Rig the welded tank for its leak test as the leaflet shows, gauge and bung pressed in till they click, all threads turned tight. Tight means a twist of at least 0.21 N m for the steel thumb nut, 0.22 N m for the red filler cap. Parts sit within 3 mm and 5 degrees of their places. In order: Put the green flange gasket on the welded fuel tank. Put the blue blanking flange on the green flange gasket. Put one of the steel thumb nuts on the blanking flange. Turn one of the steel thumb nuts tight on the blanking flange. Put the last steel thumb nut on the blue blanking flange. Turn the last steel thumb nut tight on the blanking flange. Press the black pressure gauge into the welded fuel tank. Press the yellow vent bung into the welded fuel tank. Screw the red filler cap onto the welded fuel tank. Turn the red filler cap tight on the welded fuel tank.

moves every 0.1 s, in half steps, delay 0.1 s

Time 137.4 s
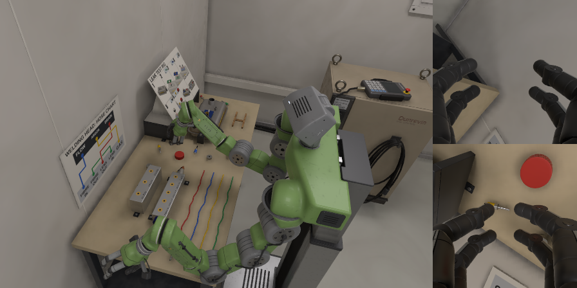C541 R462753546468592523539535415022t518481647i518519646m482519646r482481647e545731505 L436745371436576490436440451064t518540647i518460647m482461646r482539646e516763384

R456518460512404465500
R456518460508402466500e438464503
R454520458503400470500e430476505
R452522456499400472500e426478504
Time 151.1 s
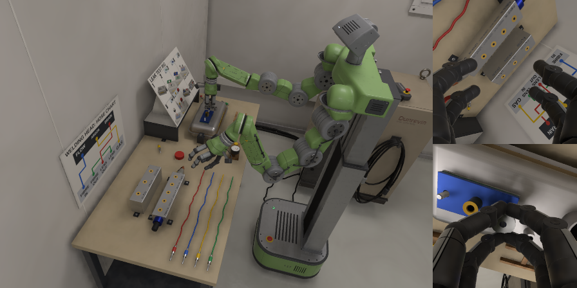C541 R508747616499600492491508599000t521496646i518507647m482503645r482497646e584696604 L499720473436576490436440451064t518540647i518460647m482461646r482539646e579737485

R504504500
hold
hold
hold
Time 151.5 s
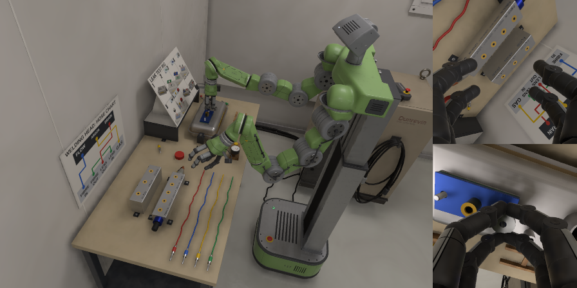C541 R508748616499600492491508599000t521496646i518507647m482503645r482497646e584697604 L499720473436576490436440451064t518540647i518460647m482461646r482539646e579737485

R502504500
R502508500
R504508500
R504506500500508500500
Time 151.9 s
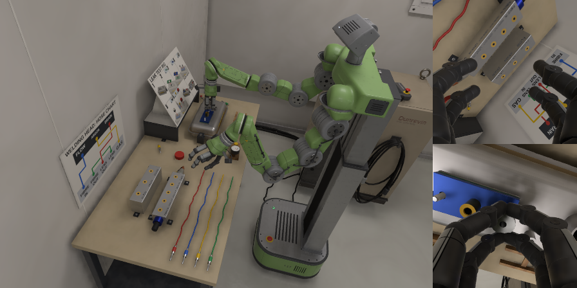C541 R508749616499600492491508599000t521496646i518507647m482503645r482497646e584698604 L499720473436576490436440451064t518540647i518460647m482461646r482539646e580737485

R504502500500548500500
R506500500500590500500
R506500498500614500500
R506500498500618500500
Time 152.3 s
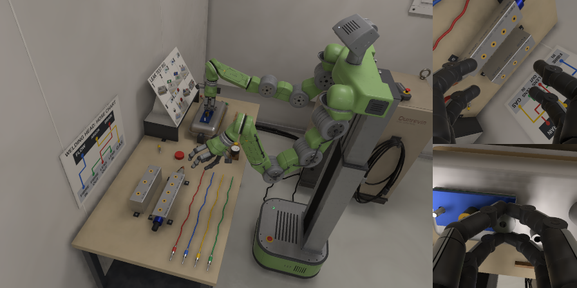C541 R508750616496600493523508597000t521496646i518507647m482503645r482497646e585702604 L499720473436576490436440451064t518540647i518460647m482461646r482539646e580737485

R504500498500620500500
R504500498500620500500
R502500498500620500500
R502500498500620500500
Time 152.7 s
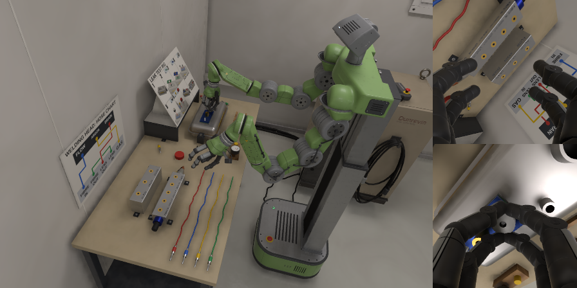C541 R508750616492600498588508546000t521496646i518507647m482503645r482497646e586709602 L499720473436576490436440451064t518540647i518460647m482461646r482539646e579737485

R500498500500620500500
R500500500500620500500
R500500500500618500500
R500498502500618500500
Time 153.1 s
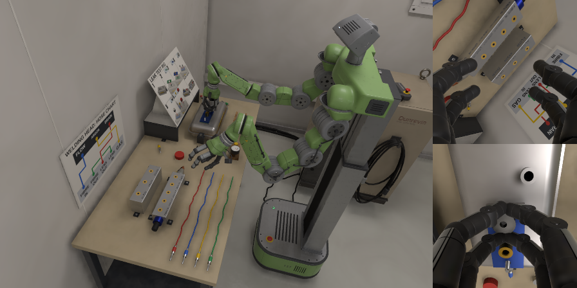C541 R508750615493600505593508463000t521496646i518507647m482503645r482498646e585712600 L499720473436576490436440451064t518540647i518460647m482461646r482539646e579737485

R500498502500618500500
R502498504500620500500
R502498504500620500500i500486493
R502498504500620500500
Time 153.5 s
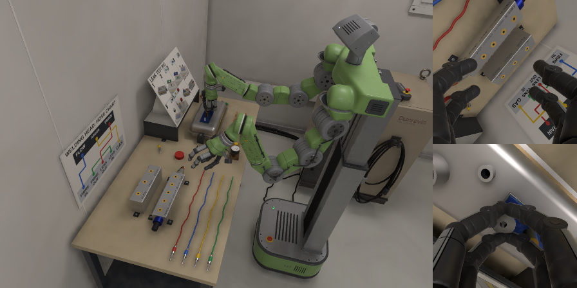C541 R508750615500600508523508403000t521496646i518507647m482503645r482498646e580711599 L498720473436576490436440451064t518540647i518460647m482461646r482539646e579737485

R504498504500620502500
R504498504500620502500e484484507
R504498504500618500500e488474509
R506498504500618500500e491474512 Le498498502
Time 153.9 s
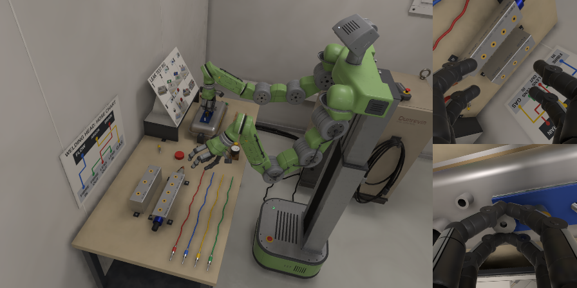C541 R507750616505600506450508414000t521496646i518507647m482504645r482498646e578709600 L498720473436576490436440451064t518540647i518460647m482461646r482539646e580737485

R506498504500620500500
R506498504500620500500e495492514 Le494500500
R506498502500620502500
R508498502500620502500
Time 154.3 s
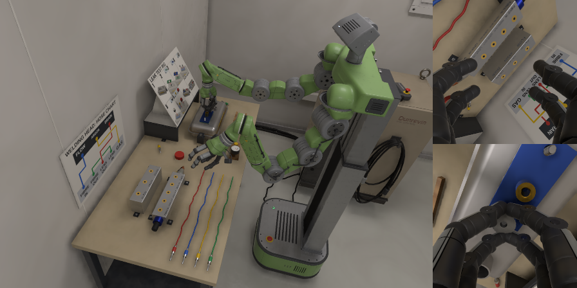C541 R507750616509600500402509481000t521496646i518507647m482504645r482498646e576706602 L498720473436576490436440451064t518540647i518460647m482461646r482539646e580737485

R508498502498620502500
R506498500498620500500
R506498500500620500500
R506498498500610500500
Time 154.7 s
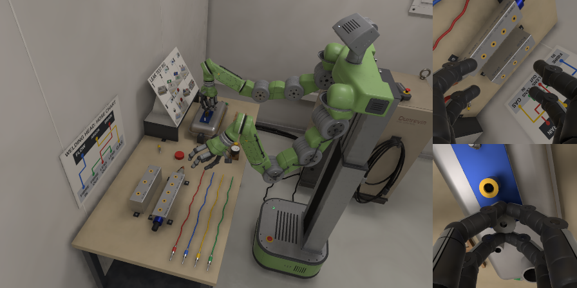C541 R508750616505600494421508561000t521496646i518507647m482504645r482498646e577710605 L499720473436576490436440451064t518540647i518460647m482461646r482539646e580737485

R506498498500570500500
R504498498500528500500
hold
hold
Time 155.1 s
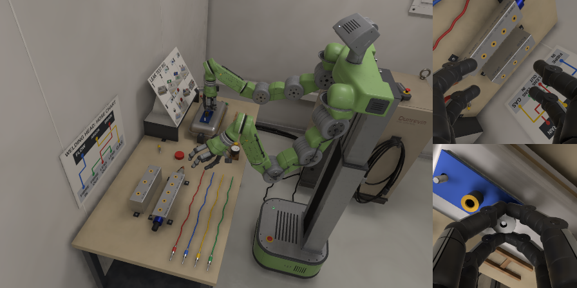C541 R508750616501600492464508593000t521496646i518507647m482503645r482498646e578713605 L499720473436576490436440451064t518540647i518460647m482461646r482539646e579737485

R504498498508496502500t498509496i500486494
R504498496516492505500t498504497i500491495m500495497r500505496
R504496496514490503500t498495499i500501498m500505500r500495499
R504496498506482500500t497489501i500507500m500511502r500489501
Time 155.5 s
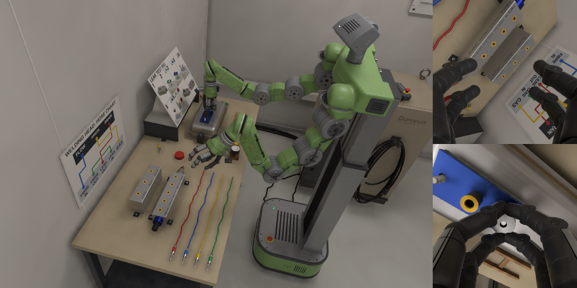C541 R508750616500600497462503592000t521496646i518507647m482503645r482497646e579714603 L499720473436576490436440451064t518540647i518460647m482461646r482539646e579737485

R502492498500444500500t497488501i500508500m500512502r500487501
R504490498500404500500t498490501i500508501m500511502r500488502
R504492500500382500500i500504500m500506501r500491501
R504496500500378500500t500499500i500501500m500501500r500498500
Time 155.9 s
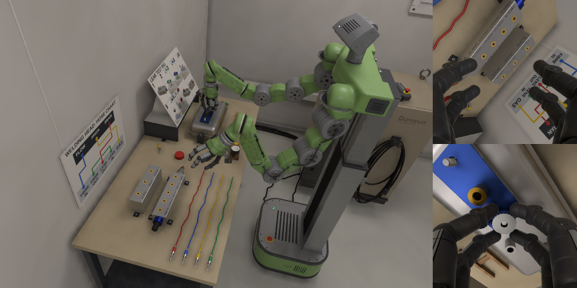C541 R508749616500600500431500572015t518484646i518515646m482515646r482486646e579714603 L499720473436576490436440451064t518540647i518460647m482461646r482539646e579737485

R504498500500376500500t500502500i500499500r500501500
R504498502500376500500m500498500r500503500
R504498502500378500500
R504496500500378500500
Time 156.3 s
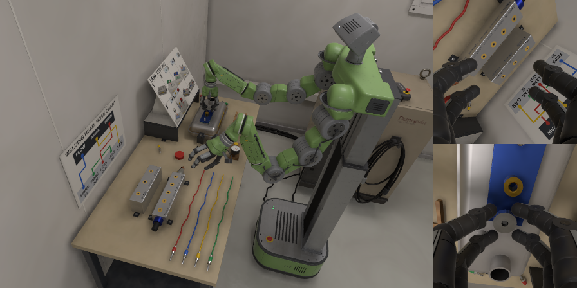C541 R508749616500600500400500492016t518484647i518515646m482516647r482484647e580712602 L499720473436576490436440451064t518540647i518460647m482461646r482539646e579737485

R504498500500376500500
R504498500500376500500
R504500500500378500500
R502498500500378500500
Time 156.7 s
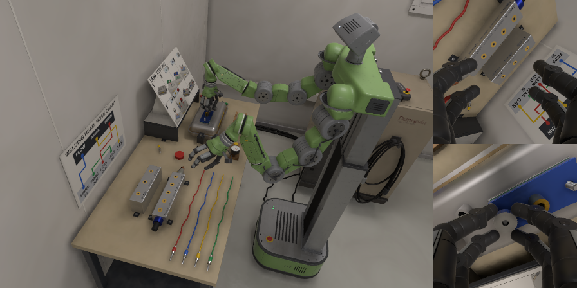C541 R508749616500600500443500418015t518485647i518515646m482515647r482485647e581709602 L499720473436576490436440451064t518540647i518460647m482461646r482539646e579737485

R504498500500378500500
R504498500500378500500e508452498 Le496500500
R504498500500378500500
R504498500500376500500
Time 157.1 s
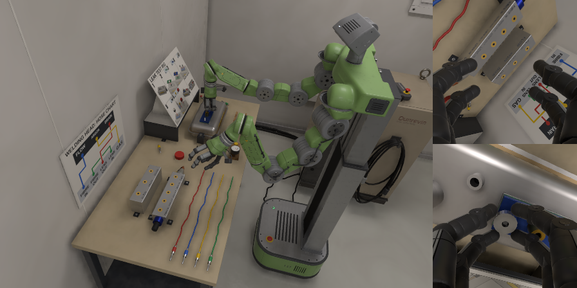C541 R508749616501600500527500404015t518485647i518515646m482515647r482485647e582704602 L499720473436576490436440451064t518540647i518460647m482461646r482539646e579737485

R504500500500376500500
R502498500500378500500
R502498500500378500500
R502498500500378500500e500496500
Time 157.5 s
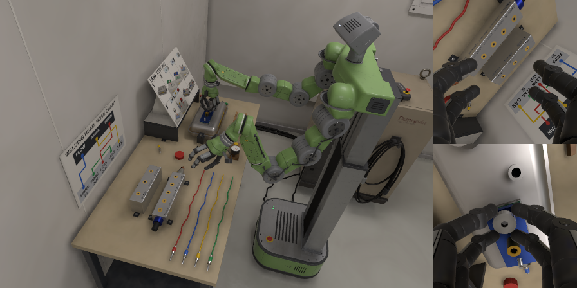C541 R508749616500600500592500460015t518485647i518515646m482515647r482485647e583698602 L499720473436576490436440451064t518540647i518460647m482461646r482539646e579737485

R504498500500378502500
R504498502500376502500e498504502
R504496502500378500500e496502502
R502498500500378500500e494500502
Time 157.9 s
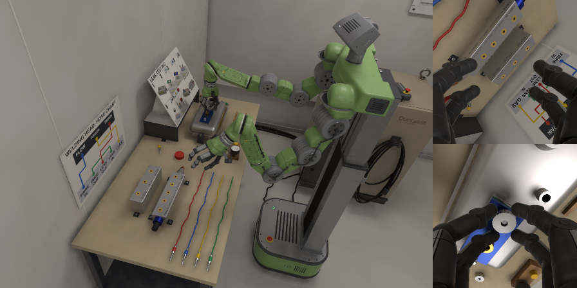C541 R508749616500600501589500546015t518485647i518515646m482515647r482485647e584697601 L499720473436576490436440451064t518540647i518460647m482461646r482539646e579737485

R502500500500378500500e496500502
R504502500500376500500
R504504500500376500500e496498502
R502502500500384500500
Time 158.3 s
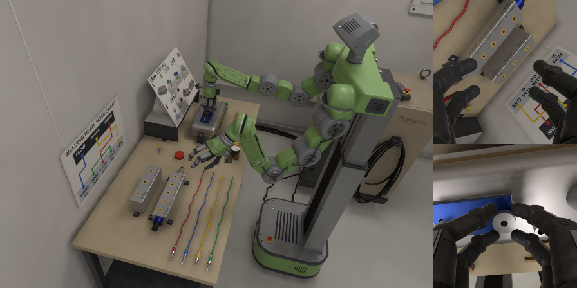C541 R508750616500600500510500599015t518485647i518515646m482515647r482485647e584697601 L498720473436576490436440451064t518540647i518460647m482461646r482539646e579737485

R502502502500426500500
hold
hold
R504498500
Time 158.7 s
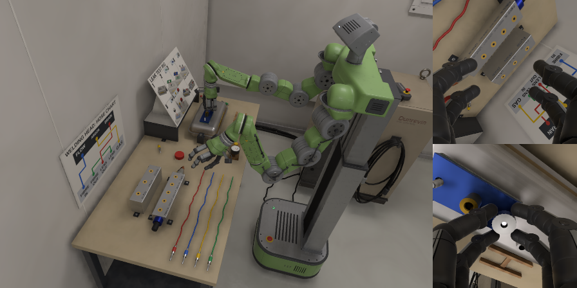C541 R508750616500600500467500594015t518485647i518515646m482515647r482485647e584696602 L499720473436576490436440451064t518540647i518460647m482461646r482539646e579737485

Rt500503500i500498500m500497500r500503500
R504498500500502500500t500505500i500496500m500495500r500505500
R502498500500514500500i500496500m500495500r500505500
R502498500500554500500t500505500i500495500m500495500r500505500
R502500500500596500500t500501500i500501500m500495500r500506500
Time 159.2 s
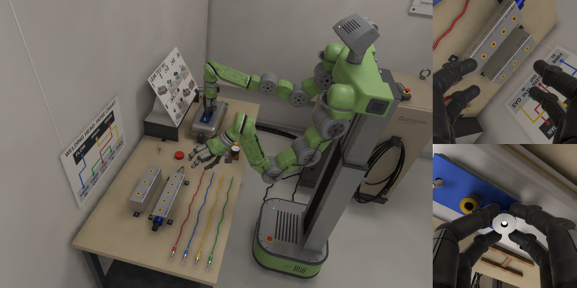C541 R508750616500600500471500596009t518488647i518513647m482511647r482489647e584696602 L499720473436576490436440451064t518540647i518460647m482461646r482539646e579737485

R504500502500618500500m500497500r500506500
R504500502500624500500t500503498i500496498m500496498r500504498
R502500502500624502500t500508497i500489496m500492496r500507496
R502500502500624500500t500512495i500486495m500488494r500510494
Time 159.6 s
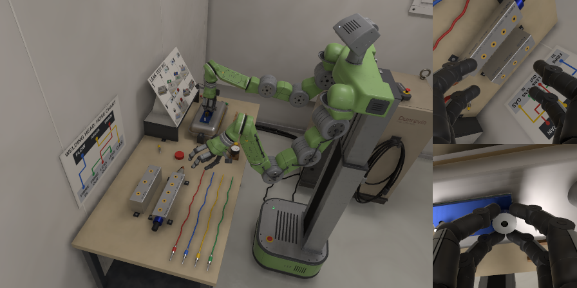C541 R508750616500600500545500589009t518488647i518513646m482509647r482492647e583700602 L499720473436576490436440451064t518540647i518460647m482461646r482539646e579737485

R502498504500624500500t500512495i500486495m500488494r500510495
R502498504500624500500
R504498504502624500500m500489495
R504498504502624500500
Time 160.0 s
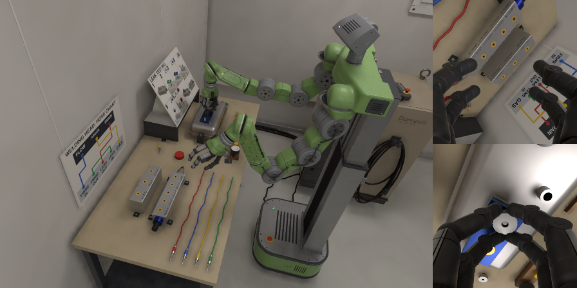C541 R508750616500600500598500521005t518490647i518510646m482506646r482494646e582705602 L498720473436576490436440451064t518540647i518460647m482461646r482539646e579737485

R504498504500624500500t500510496i500488495r500511495
R504498504500624500500
R504498504500624500500
R506498504500624500500
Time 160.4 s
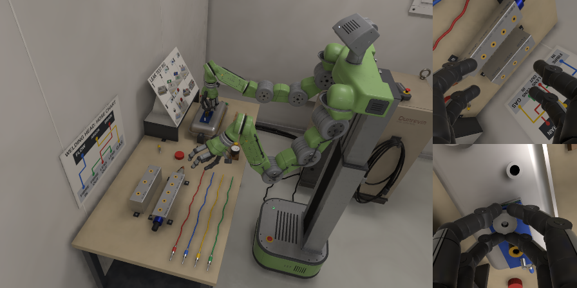C541 R508750616500600500578500437005t519490647i518510646m482506645r482494646e581708602 L498720473436576490436440451064t518540647i518460647m482461646r482539646e579737485

R506498502500624500500
R506498502500624500500
R506498502500624500500
R506498502500624500500
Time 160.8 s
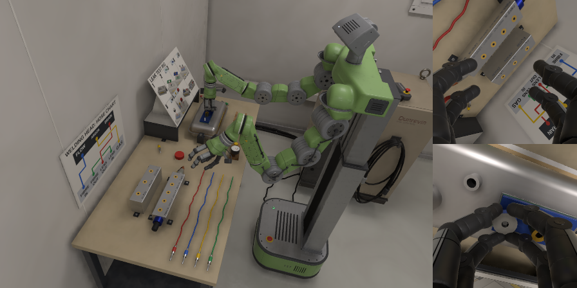C541 R507750616500600500490501401004t519490647i518510646m482506645r482494646e580712602 L498720473436576490436440451064t518540647i518460647m482461646r482539646e579737485

R506498500500624500500
R506498500500624500500
R506498500500624502500
R504498500500624502500
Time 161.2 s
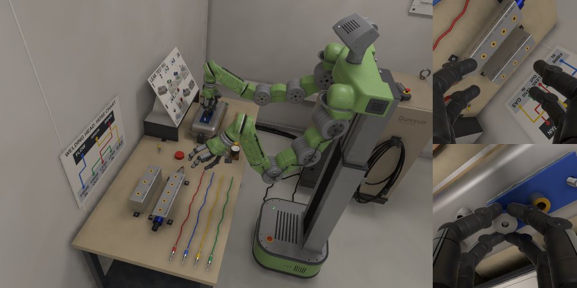C541 R508750616501600500416501446004t519490647i518510646m482506646r482494646e579714602 L498720473436576490436440451064t518540647i518460647m482461646r482539646e579737485

R504498500500624500500
R504498500500624500500
R504498500500622500500
R504498500500624500500i501487495
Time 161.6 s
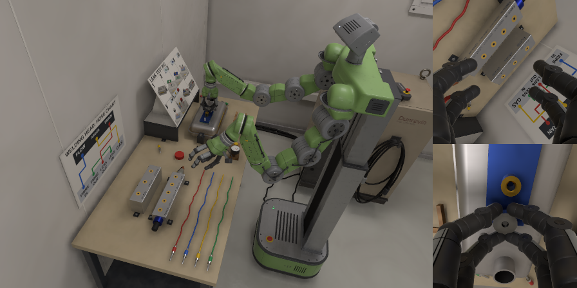C541 R508750616500600500402500520004t519490647i518510646m482506645r482494646e579715603 L499720473436576490436440451064t518540647i518460647m482461646r482539646e579737485

R502498500500624500500i501488495
R502498500500616502500i501488495
R502498500500574502500i502489495
Ri502489495
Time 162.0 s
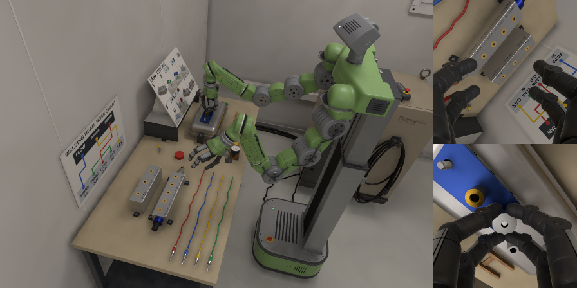C541 R508750616500600500459500591003t519490647i518509646m482506645r482494646e579716603 L499719473436576490436440451064t518540647i518460647m482461646r482539646e579737485

Ri502489495
Ri502489495
R502498500500500500500
hold
hold
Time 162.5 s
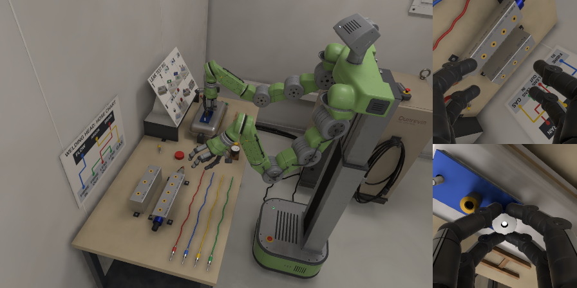C541 R508750616500600499464500593003t519490647i518509646m482506645r482494646e579716603 L499720473436576490436440451064t518540647i518460647m482461646r482539646e579737485

hold
R502498500500496500500i500488495
R502498500500492500500t499507496i500491496m500493496r500508496
R502496500500490500500t499501499i500498499m500501499r500500499
R502494500500482500500t499496500i500505501m500508501r500493501
